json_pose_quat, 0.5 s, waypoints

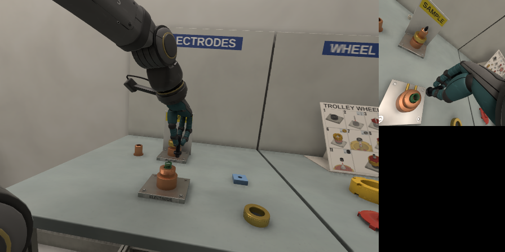R 376 -140 979, 0 -1 -100, 89 -46 1, 4, tips 13 28 105, 21 44 105, 5 46 106. Base. Camera -30 -207 1087, 98 11 -17, 12 -99 9
{"arm": {"position": [0.376, -0.140, 0.979], "rotation": [0.003, 0.855, 0.519, 0.000], "gripper": 0.004, "thumb": [0.013, 0.028, 0.105], "index": [0.021, 0.044, 0.105], "middle": [0.005, 0.046, 0.106]}, "base": [0.000, 0.000, 0.000]}

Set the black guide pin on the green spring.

{"arm": {"position": [0.365, -0.118, 0.973], "rotation": [-0.001, 0.855, 0.519, -0.002], "gripper": 0.000, "thumb": [0.013, 0.033, 0.104], "index": [0.020, 0.042, 0.105], "middle": [0.005, 0.042, 0.105]}, "base": [0.000, 0.000, 0.001]}
